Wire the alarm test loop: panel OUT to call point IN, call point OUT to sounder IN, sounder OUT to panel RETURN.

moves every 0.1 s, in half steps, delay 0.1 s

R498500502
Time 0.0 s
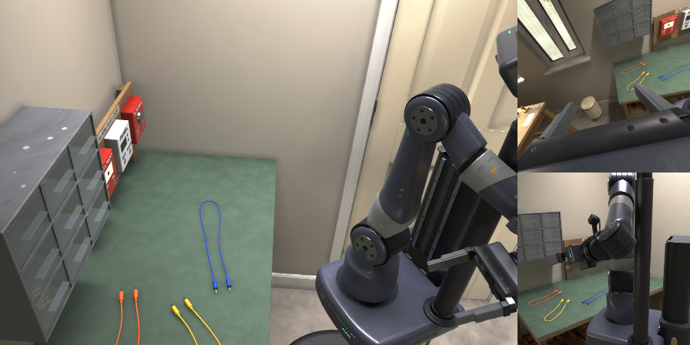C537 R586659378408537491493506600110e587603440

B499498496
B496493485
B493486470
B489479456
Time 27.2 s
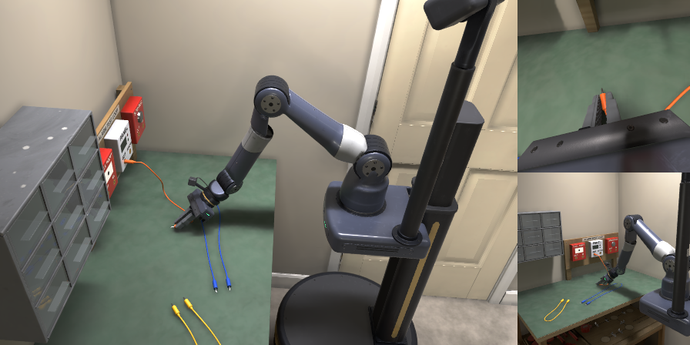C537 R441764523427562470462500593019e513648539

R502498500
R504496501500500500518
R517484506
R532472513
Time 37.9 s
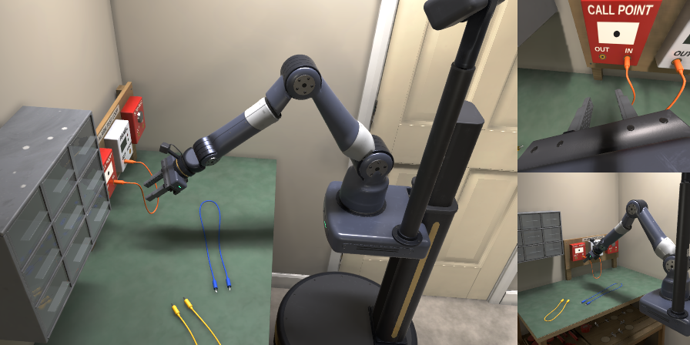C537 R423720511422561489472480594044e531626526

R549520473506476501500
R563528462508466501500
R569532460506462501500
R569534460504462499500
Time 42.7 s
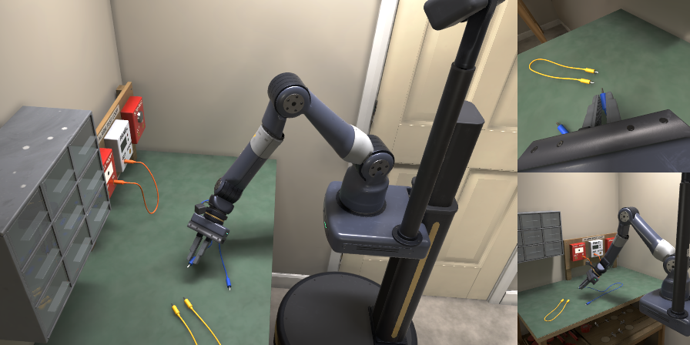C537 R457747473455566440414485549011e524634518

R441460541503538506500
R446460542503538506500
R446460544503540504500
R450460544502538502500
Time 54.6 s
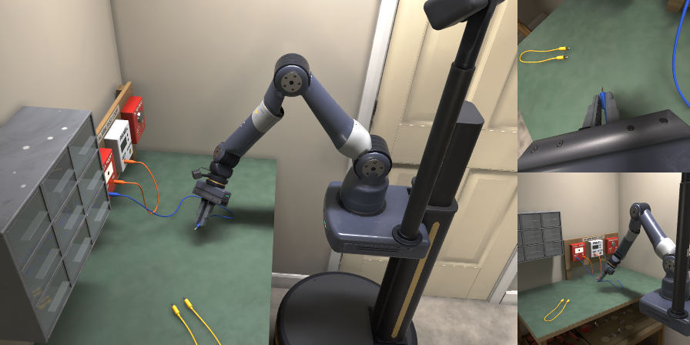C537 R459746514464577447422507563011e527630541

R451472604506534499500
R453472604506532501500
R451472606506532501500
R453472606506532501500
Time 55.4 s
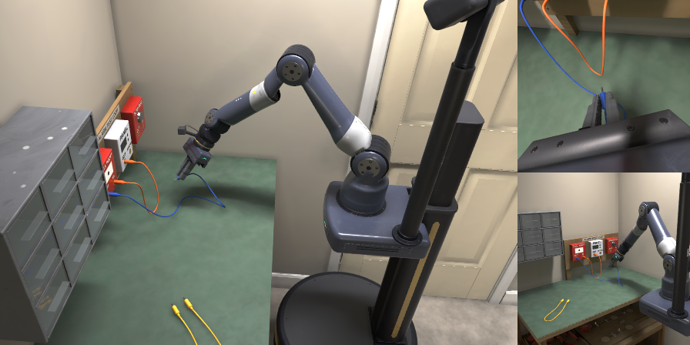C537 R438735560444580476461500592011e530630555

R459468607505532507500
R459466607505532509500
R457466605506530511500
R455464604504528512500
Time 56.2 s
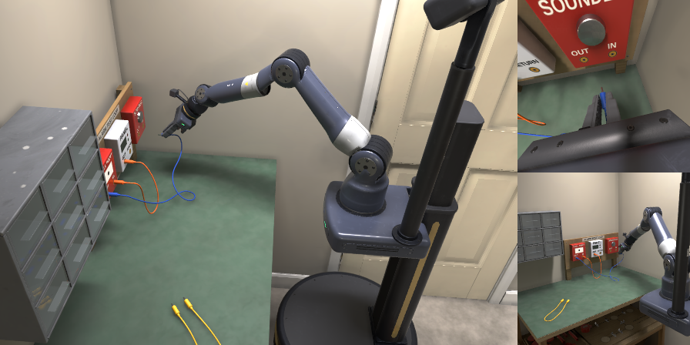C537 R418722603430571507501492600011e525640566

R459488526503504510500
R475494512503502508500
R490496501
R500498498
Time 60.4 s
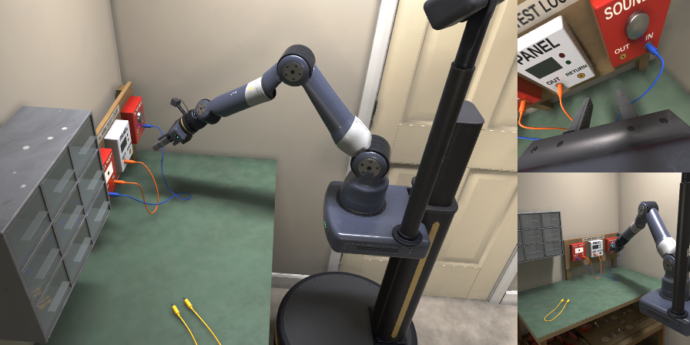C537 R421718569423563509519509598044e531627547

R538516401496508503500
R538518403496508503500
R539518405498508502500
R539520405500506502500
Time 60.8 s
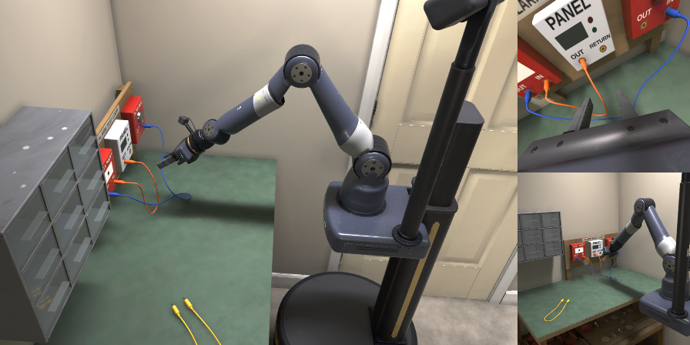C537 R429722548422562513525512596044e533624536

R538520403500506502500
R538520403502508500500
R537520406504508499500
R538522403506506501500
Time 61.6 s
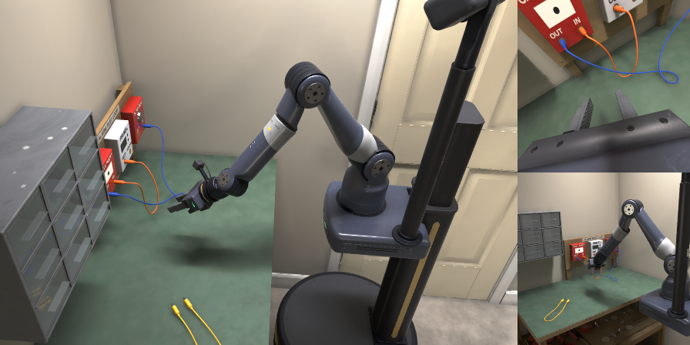C537 R444732506423559525535506594044e534627508

R537522406508510501500
R535524408506510501500
R537524406506512501500
R535524408504512501500
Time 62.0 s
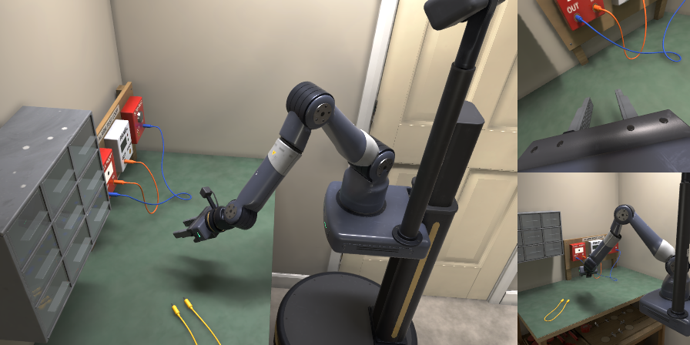C537 R452737485425557534542500591044e536635492

R537526406504514499500
R537526408502516498500
R537526408500518498500
R537528408496520499500
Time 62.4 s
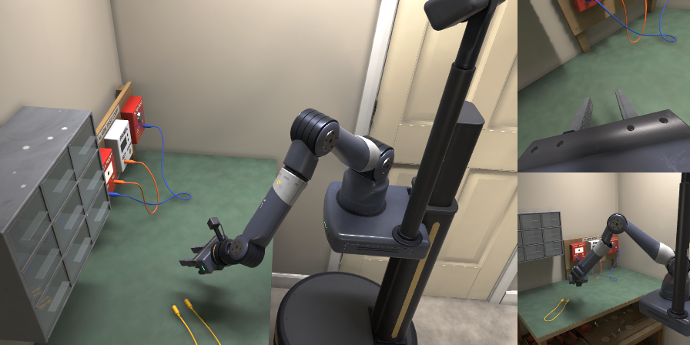C537 R460743465430557544552498585044e539646476

R535530408493520497500
R532532414493518495500
R529532423491518493500
R522530442493514493500
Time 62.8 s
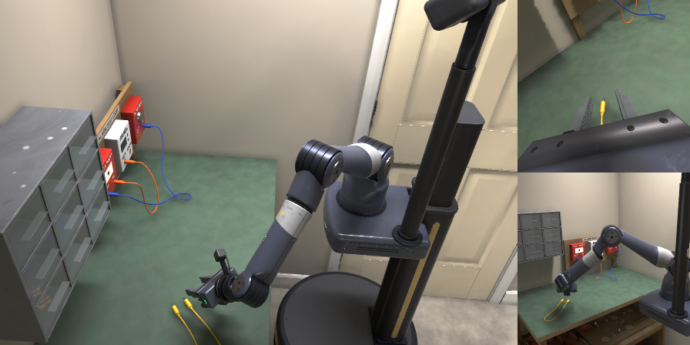C537 R467750445439560551564499577044e542660465

R513522466495510495500
R506512485
hold
hold
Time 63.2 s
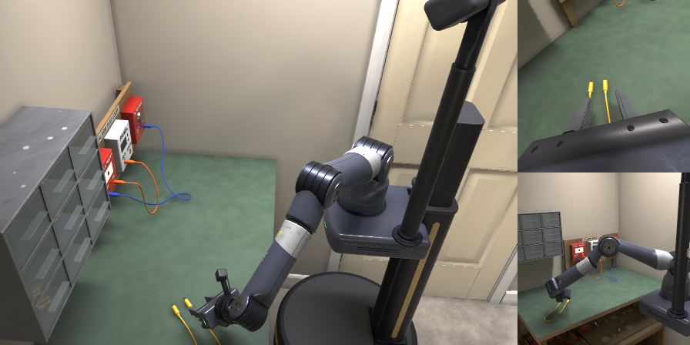C537 R469754438445564553569499572044e542666463

hold
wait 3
R501498504
hold
hold
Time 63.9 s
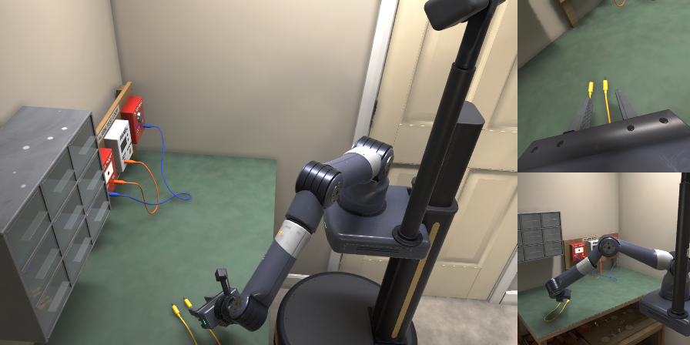C537 R469754438444564553569499573044e542666463

hold
R490508516498500500486
R476520530
R469530535
R470536533500498502500
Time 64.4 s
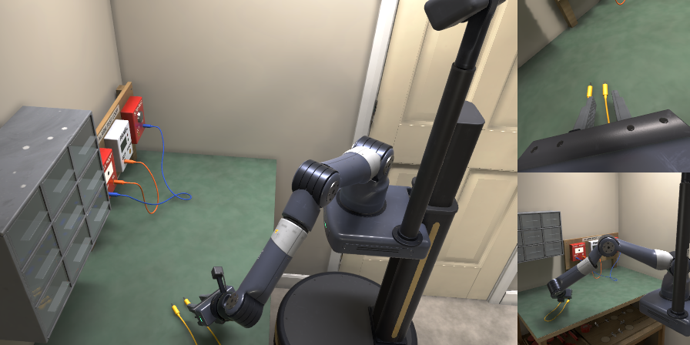C537 R465758443444564553569500573030e538667465

R476534528
R481530521
R486522514
R492516511
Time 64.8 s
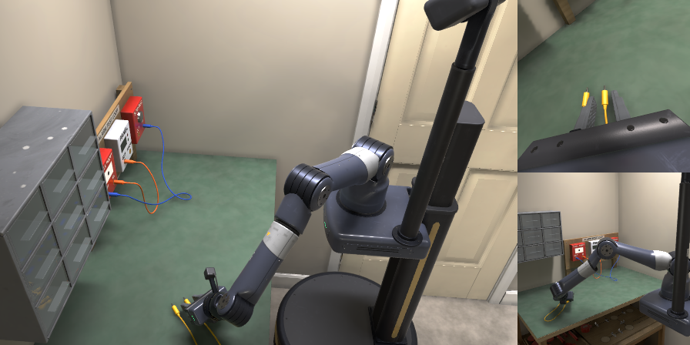C537 R460765447443564553568500573030e535672466

R495506507
hold
hold
R501502504500500500470
hold
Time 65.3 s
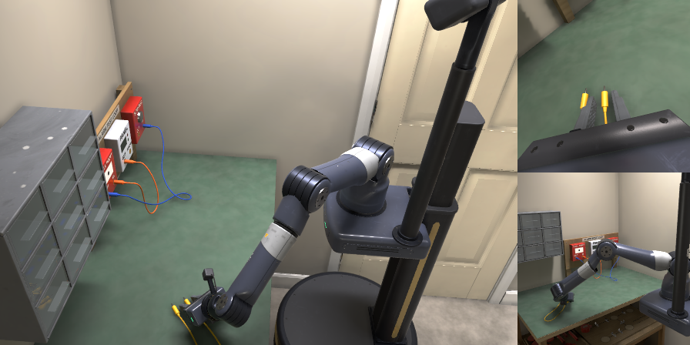C537 R460766448443564553568500573030e534672466

R498500502498500500500
R498500500
hold
hold
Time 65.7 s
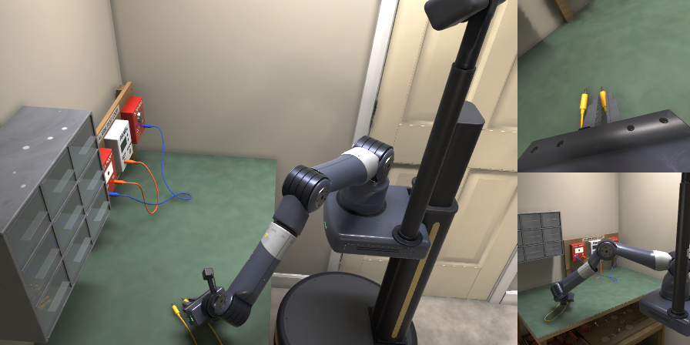C537 R460766448444564553568500573011e534672466

R501498504
R500482512500496500500
R496462529502492502500
R492448554505486503500
R489448576507482503500
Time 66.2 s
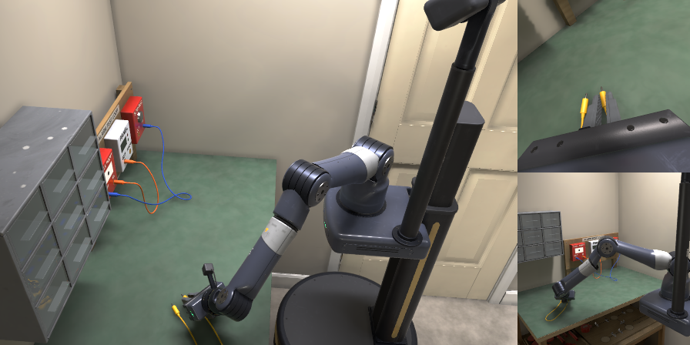C537 R459761452441563551565500576011e534663470

R485450591506480501500
R482454596506480499500
R482460598502480498500
R482464598500482498500
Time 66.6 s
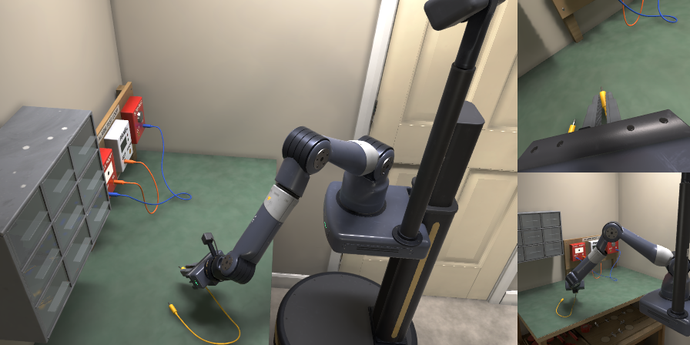C537 R455751471433561543553497585011e533646483

R481464602498484498500
R480468600496486499500
R479468602493486497500
R478470600492488497500
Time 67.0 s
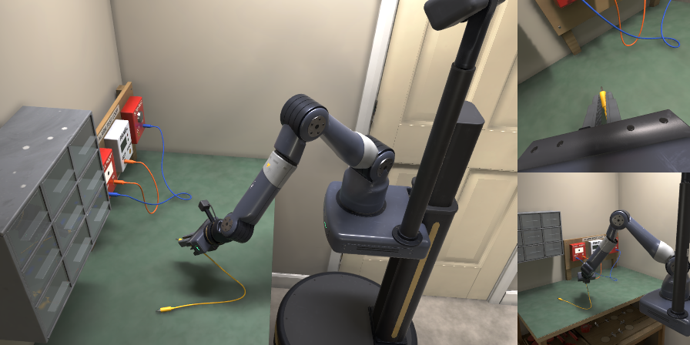C537 R451744493430563533542499591011e532634500

R478470600492490497500
R478472600492490499500
R478472600492492499500
R477474602492492499500
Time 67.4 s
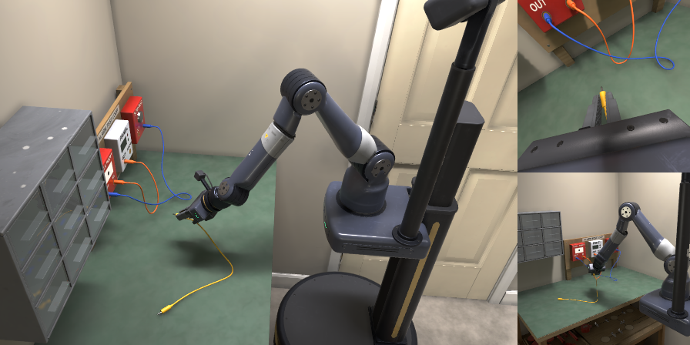C537 R446738514429566523534504594011e532627517

R475472603492492499500
R474474601494494499500
R472474601496494499500
R474476597498492500500
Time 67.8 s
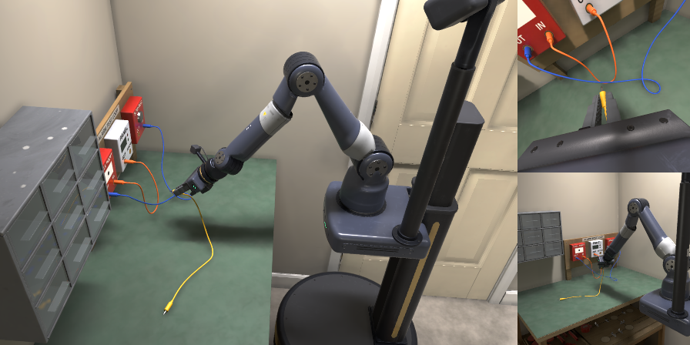C537 R440732536428568516530509595011e533624532

R479480576498494500500
R486486553498496500500
R488488542500496500500
R486488541500496502500
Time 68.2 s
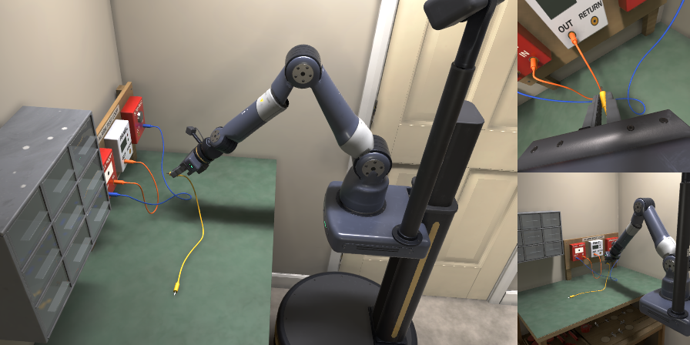C537 R436729551428569511525511596011e533624540

R485488549500496500500
R476484570502492500500
R467478592502490502500
R460476597504488501500
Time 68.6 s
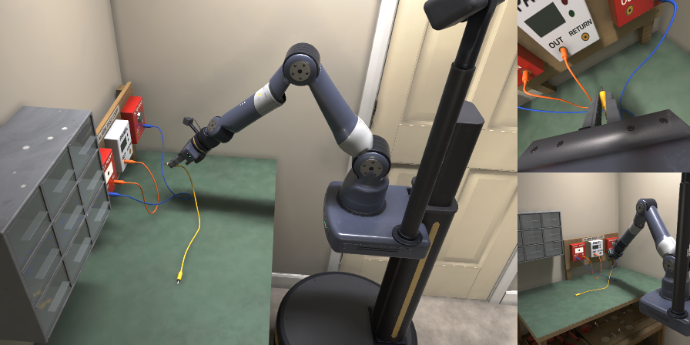C537 R431726564427568508520510597011e532626548

R454476598506488501500
R451478592508488503500
R447480581508488503500
R445484565509490505500
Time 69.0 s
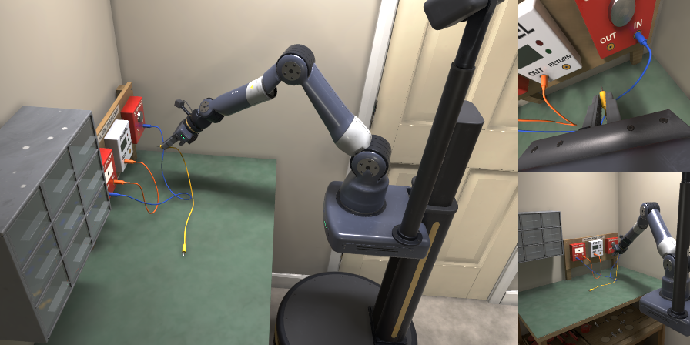C537 R420722584426567504511505599011e528634559

R450488546509492505500
R457490527507496505500
R471492512503498506500
R486496504
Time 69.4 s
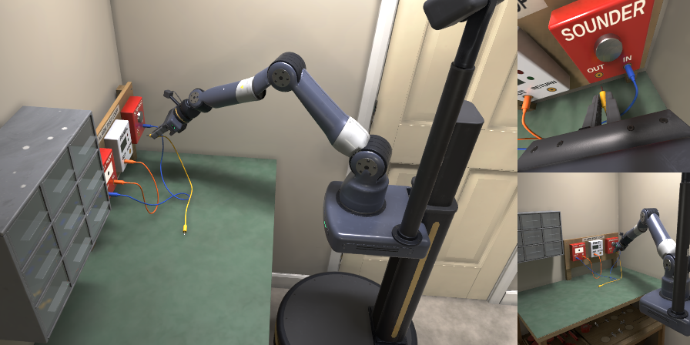C537 R410720593424565504506501600011e523641562

hold
hold
R502498498
hold
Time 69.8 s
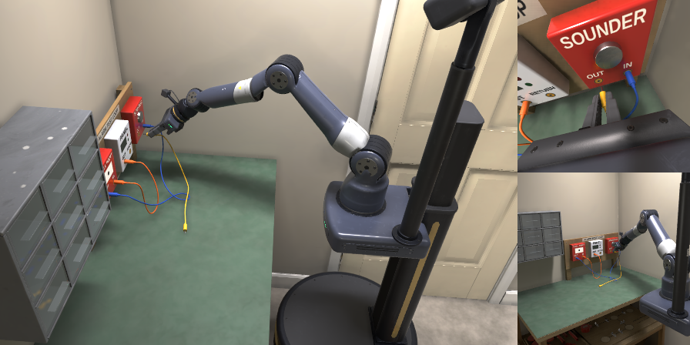C537 R409720594423564504505501600011e523641563

R500498498
R495496497
R491496495
R490498498
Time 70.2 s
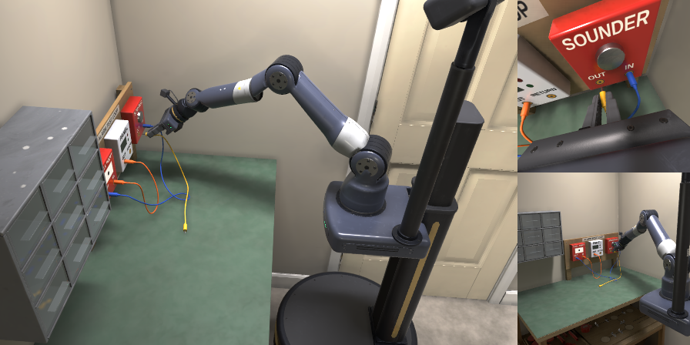C537 R408720593423564504505501600011e522642562

R488500500
R488498500
R490498499
R490496499
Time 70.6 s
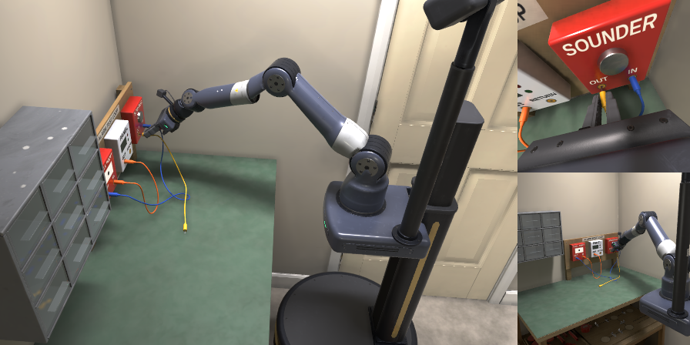C537 R405720593423564504506501600011e521644562

R488498500
R484498500
R480500499
R478502499
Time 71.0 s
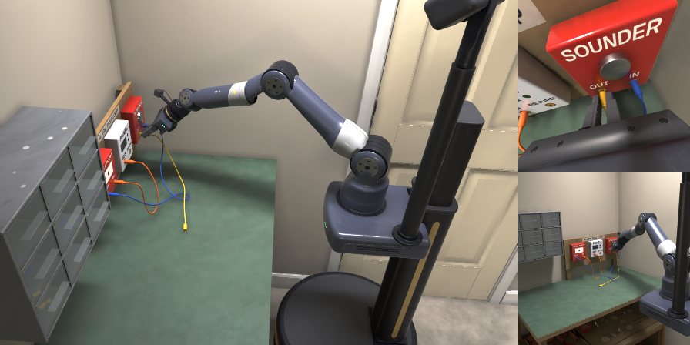C537 R403720593424565504505501600011e519647563

R474502500
hold
R486502500
R494498499
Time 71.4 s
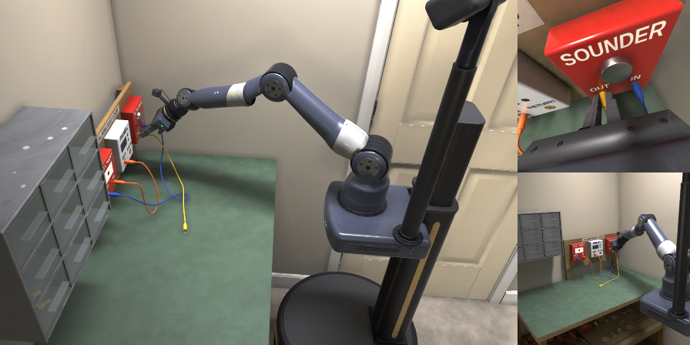C537 R402720593424565504505501600011e518648563

R502496500
hold
R502496498
hold
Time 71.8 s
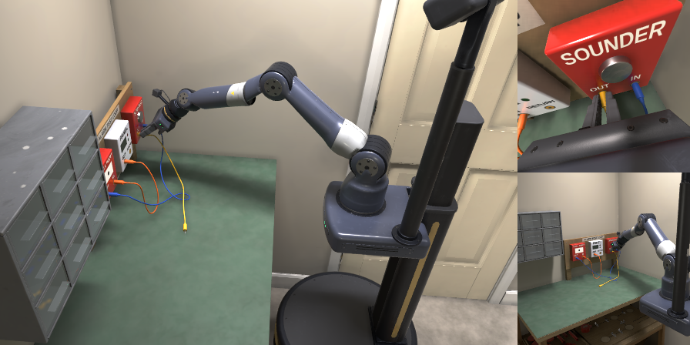C537 R402720593424565504506500600011e519647562

hold
R502496498500500502511
hold
hold
R502498502500500500500
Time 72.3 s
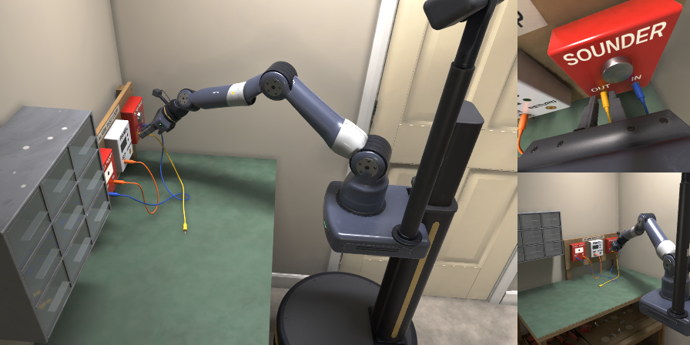C537 R402720593423564504506500600022e519647562

R506494499500500500506
R519480495502498498500
R534472487503492495505
R546482471505480491500
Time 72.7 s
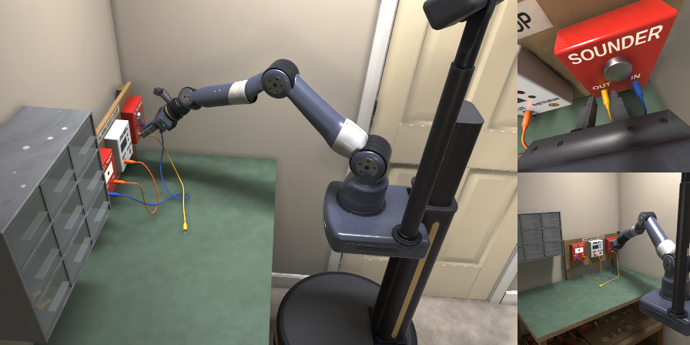C537 R405716592424565503503499600033e522642561

R552502458506472487506
R550514454506468485500
R547522451506466485505
R545528451506464487500
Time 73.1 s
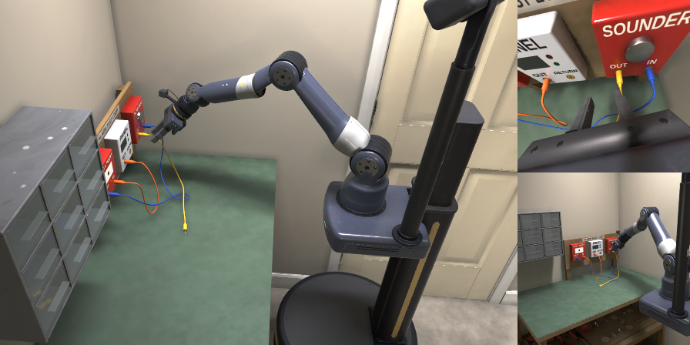C537 R416719582432573490480495598044e526637560

R545530449504462489500
R543530451503464492500
R543530451501464492500
R541532451499462492500
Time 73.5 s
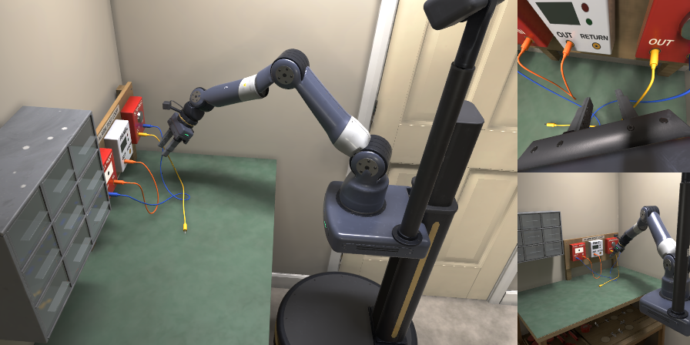C537 R425726571442577474454495589044e526636560

R541534449497462494500
R541536449497462496500
R541536449496462499500
R539536452494462499500
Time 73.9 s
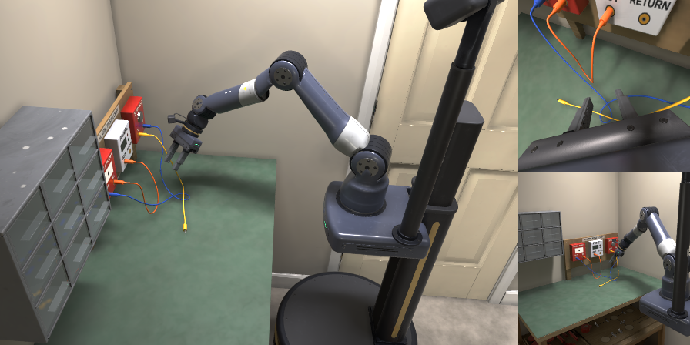C537 R433733560454578458431498572044e524638560

R541538449492462499500
R541536449492462501500
R539538450490464503500
R537540450489464506500
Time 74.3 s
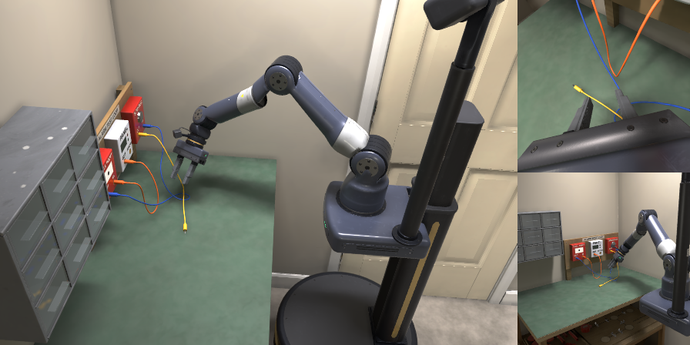C537 R441742549468575442413501550044e521643561

R535540452487466506500
R535540452487468506500
R532538455487472506500
R523534464490478503500
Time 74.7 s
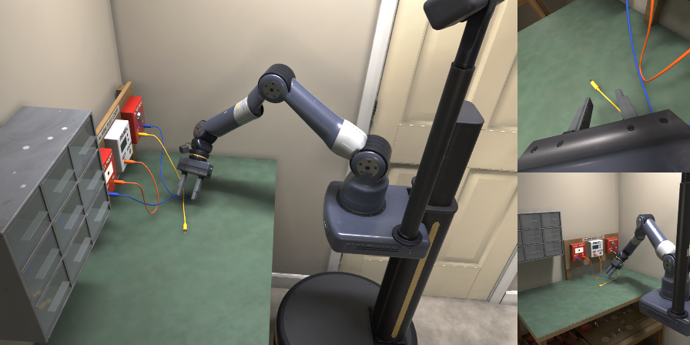C537 R448751539479567429404501528044e516650561

R513526476492486503500
R506512489
hold
hold
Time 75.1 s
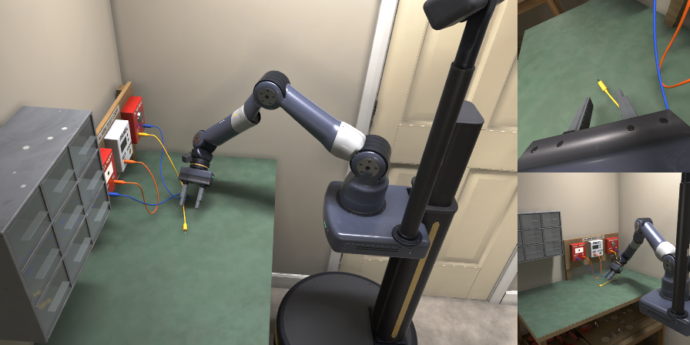C537 R450754536483564425403500522044e514654561

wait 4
R504500497
hold
R502498500
hold
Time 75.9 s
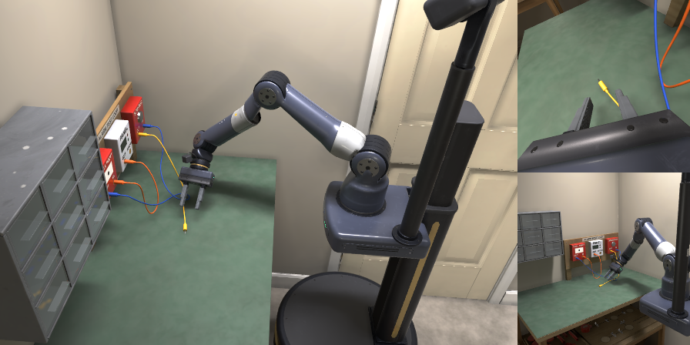C537 R450754536483564425403500523044e514654561

R502498500500500500490
R500504486
R497512468
R494522456502498500500
